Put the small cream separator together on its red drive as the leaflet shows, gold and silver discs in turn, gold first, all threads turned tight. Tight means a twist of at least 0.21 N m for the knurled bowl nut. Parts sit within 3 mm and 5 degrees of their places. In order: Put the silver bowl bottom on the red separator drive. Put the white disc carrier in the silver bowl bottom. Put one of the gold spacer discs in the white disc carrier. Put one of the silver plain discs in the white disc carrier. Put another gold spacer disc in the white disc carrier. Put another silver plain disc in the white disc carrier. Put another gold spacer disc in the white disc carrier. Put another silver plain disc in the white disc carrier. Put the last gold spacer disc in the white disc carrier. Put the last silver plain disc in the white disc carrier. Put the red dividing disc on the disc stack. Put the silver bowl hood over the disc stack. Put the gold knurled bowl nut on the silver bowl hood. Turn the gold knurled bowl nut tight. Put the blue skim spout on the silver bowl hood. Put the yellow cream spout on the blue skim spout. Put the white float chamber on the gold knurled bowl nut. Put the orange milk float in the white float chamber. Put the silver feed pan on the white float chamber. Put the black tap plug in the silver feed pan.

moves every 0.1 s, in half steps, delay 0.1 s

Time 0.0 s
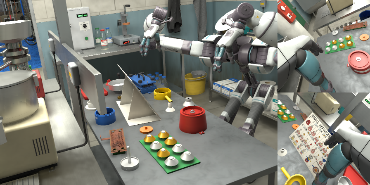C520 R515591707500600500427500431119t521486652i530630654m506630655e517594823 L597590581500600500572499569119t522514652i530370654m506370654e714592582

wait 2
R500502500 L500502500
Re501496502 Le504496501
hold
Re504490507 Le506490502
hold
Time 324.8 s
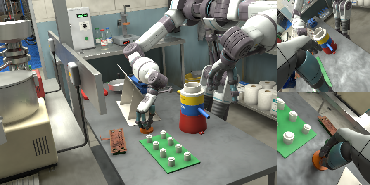C520 R497669597500600499422500437006t521548654i534572655m509576655e484595724 L577601516500600500524500403119t521522647i530363649m505362650e667535553

R499498502t501511496i498493497m499493497
R499486502
R500472500
R500464500i499496499m500495498
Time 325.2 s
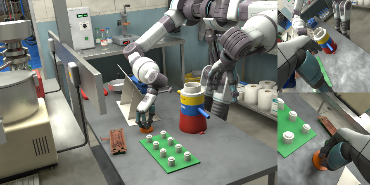C520 R497668597500600499422500438002t521549653i533568654m508574654e483595724 L577601516500600500524500403119t521522647i530363649m505362650e667536553

R500464500
R500466500e490482497
R500478500e493484496
hold
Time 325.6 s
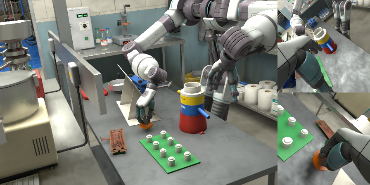C520 R497661597500600499422499438002t521549653i533568654m509574654e482592724 L577601516500600500524500403119t521522647i530363649m505362650e667535553

hold
hold
R500478500
R503450499
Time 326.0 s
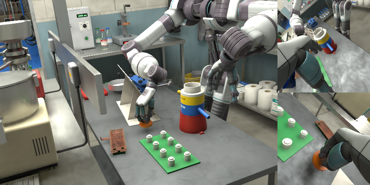C520 R497660597500600499422500438002t521549653i533568654m509574654e481591724 L577601516500600500524500403119t521522647i530363649m505362650e667535553

R504424500e483466493
R511412501e481460490
R519404499e483458486
R530404500e488460480
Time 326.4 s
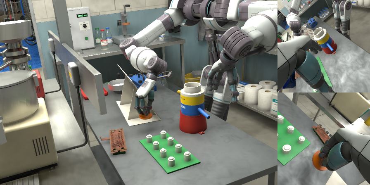C520 R498646597500600499422499438002t521549653i533568654m509574654e478585723 L577601516500600500524500403119t521522647i530363649m505362650e667535553

R539408499e493462476
R546416500502496501500e495466475
R548432499503482499500e492468485
R546444500501470498500e488470496
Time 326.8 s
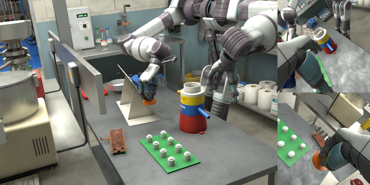C520 R505627597500600499423499437002t521549653i533568654m509574654e476578719 L577601516500600500524500403119t521522647i530363649m505362650e667535553

R547454501500466500500e487472502
R552456501500464500500e491474500
R559456500500462500500e493474496
R568458500501464498500e496476491
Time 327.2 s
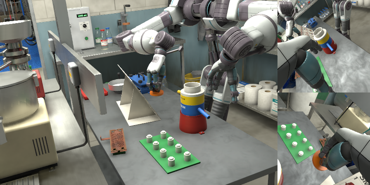C520 R516616597499600499439499421002t521549653i533568654m509574654e474572719 L577601516500600500524500403119t521522647i530363649m505362650e667535553

R575460500501464498500e498478483
R581458498501464498500e501478478
R582458499501464498500e504478475
R582458499498464499500e505478473
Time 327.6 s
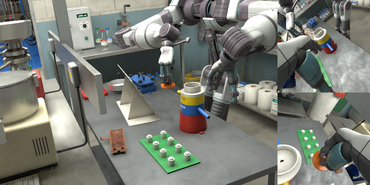C520 R531607597500600500462500407002t521549653i533568654m509574654e474567715 L577601516500600500524500403119t521522647i530363649m505362650e667536553

R581462501498464499500e507480474
R575470500501466498500e508484473
R566482499501472498500e510490473
R560504498501480498500
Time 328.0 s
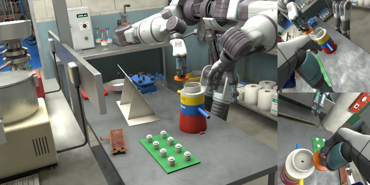C520 R548599597500600499487499401002t521549653i533568654m509574654e475562709 L577601516500600500524500403119t521522647i530363649m505362650e667535553

R546520500501488498500
R530526500t500509497
R513520500
hold
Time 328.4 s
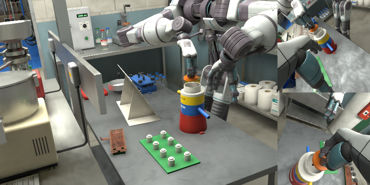C520 R558602597500600500498500400002t521549653i533568654m509574654e478564705 L577601516500600500524500403119t521522647i530363649m505362650e667536553

R500500500
hold
R500504500
R501514503497500496500
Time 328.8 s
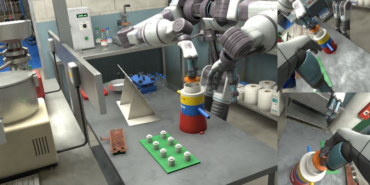C520 R559603597501600500498500400002t521549653i533568654m509574654e478565705 L577601516500600500524500403119t521522647i530363649m505362650e667536553

R502528505497500494500
R500542504497500494500
R499548502
R502544501e503522511
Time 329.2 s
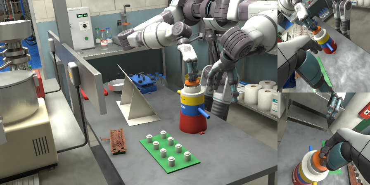C520 R559607597503600498498498400002t521549653i533568654m509574654e478570708 L577601516500600500524500403119t521522647i530363649m505362650e667536553

R502534501
R500524500
R500520500
hold
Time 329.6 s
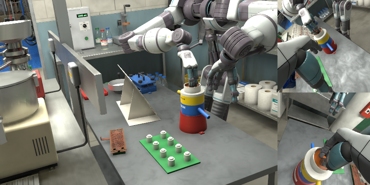C520 R559616598504600497498498400002t521549653i533568654m509574654e479574710 L577601516500600500524500403119t521522647i530363649m505362650e667535553

hold
R500502500
hold
Rt500507498i500496499m500496499
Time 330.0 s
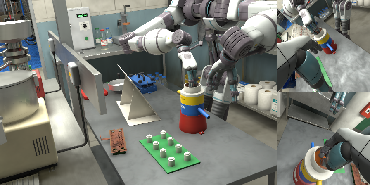C520 R559617598504600497498498400002t521549653i533568654m509574654e479575710 L577601516500600500524500403119t521522647i530363649m505362650e667535553

Rt500502500i500499500m500499500
Rt500499500i500501500m500501500
hold
Rt500499500i499501500
R500500500t500499500i500501500m500501500
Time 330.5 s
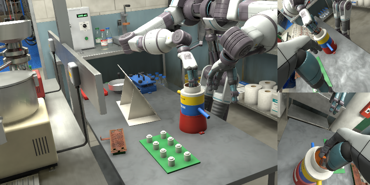C520 R559616598504600497498497400004t521548653i534569655m508575654e479575710 L577601516500600500524500403119t521522647i530363649m505362650e667535553

R498496499t500496500i500504500m500504500
R498478499t500490500i500509500m500508500
R499458502i500510500m501508500
R492446514500498500500i500508500m501506500
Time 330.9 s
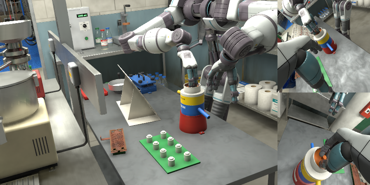C520 R559614598504600497498497400016t521542653i533576655m508581654e479574710 L577601516500600500524500403119t521522647i530363649m505362650e667536553

R481450531500494500500t501498500i500502500m500501500
R460474558500488500500i500498500m500497500e462474566
R447498581500482500500m500495500e454484598
R439512592500480500500e455492617
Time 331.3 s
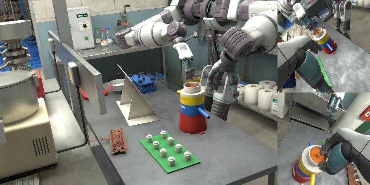C520 R554606606504600497504497400022t521538653i533579655m509582654e474568716 L577601516500600500524500403119t521522647i530363649m505362650e667535553

R438514594501480498500m500497500e461492622
R439514592503480499500e469486624
R439516592502480501500e476484625
R439516592502480501500e482482627
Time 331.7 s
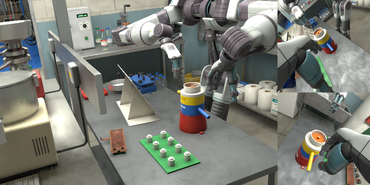C520 R541608626504600498518497402020t521538653i533578654m509578654e466566741 L577601516500600500524500403119t521522647i530363649m505362650e667536553

R439516592503480499500e489480626
R439512592503480499500e496476625
R438514594502480501500e502476624
R438516594502480501500e508478620
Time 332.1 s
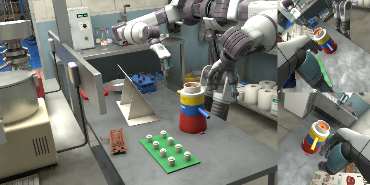C520 R528611645503600498532497405020t521538653i533578654m509578654e463562767 L577601516500600500524500403119t521522647i530363649m505362650e667535553

R439516592503480499500e515478615
R440514590503482499500e522478612
R439514592502482501500e526480607
R439516592502480501500e530484600
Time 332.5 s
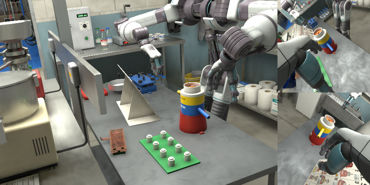C520 R516614664503600498545497411020t521538653i533578654m509578654e466558792 L577601516500600500524500403119t521522647i530363649m505362650e667535553

R439516592502480501500e533486595
R439514592503480499500e537488588
R439516592503480499500e538490582
R437514591502480501500e537488575
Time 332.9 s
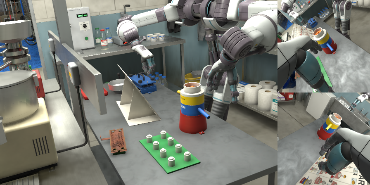C520 R503617684503600499557497418020t521538653i533578654m509578654e474555813 L577601516500600500524500403119t521522647i530363649m505362650e667535553

R439516592502480501500e536488567
R436514593502480501500e537488561
R436514593502480501500e537486554
R439516592503480499500e533488548
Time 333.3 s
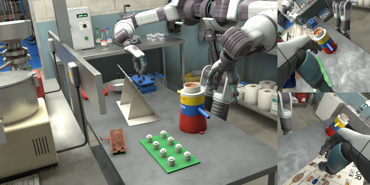C520 R490619703502600498568498427020t521538653i533578654m509578654e482553828 L577601516500600500524500403119t521522647i530363649m505362650e667536553

R439516592503480499500e530490541
R436514593502480501500e527490538
R436514593502480501500e526490532
R439516592504480502500e522490528
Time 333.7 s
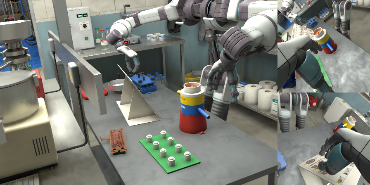C520 R478622722502600498578497437020t521538653i533578654m509578654e489550838 L577601516500600500524500403119t521522647i530363649m505362650e667535553

R439514592504480502500e518490521
R441518593502480501500e518494521
R437514591502480501500e514494517
R441518589504476502500e507496508
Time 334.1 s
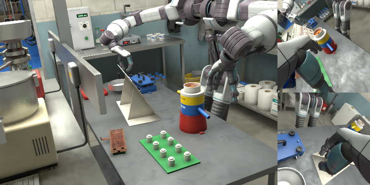C520 R465625741501600498586498449020t521538653i533578654m509578654e494548844 L577601516500600500524500403119t521522647i530363649m505362650e667535553

R444520583504474502500
R448530574502480501500
R455548567
R463566555504496500500
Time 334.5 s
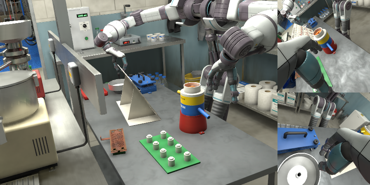C520 R454630758501600498593498463020t521538653i533578654m509578654e495548845 L577601516500600500524500403119t521522647i530363649m505362650e667535553

R473572542
R484566525
R491548513501500503500e495508493
R497526505
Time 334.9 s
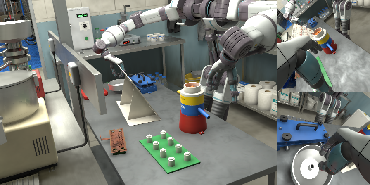C520 R449644766501600500593499463020t521538653i533578654m509578654e495552844 L577601516500600500524500403119t521522647i530363649m505362650e667536553

R499508502
hold
hold
R500506500t500497500i500503500m500503500
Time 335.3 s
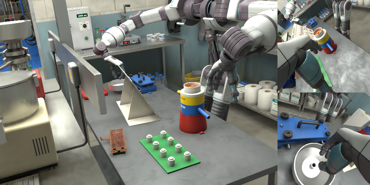C520 R449646766500600500593500463020t521538653i533578654m509578654e495552844 L577601516500600500524500403119t521522647i530363649m505362650e667535553

R501514498t500494500i500506500m500506500
R503522499t500490500i500509500m500509500
R503526499499500497500t500490500i500510500m500509500
R502536501
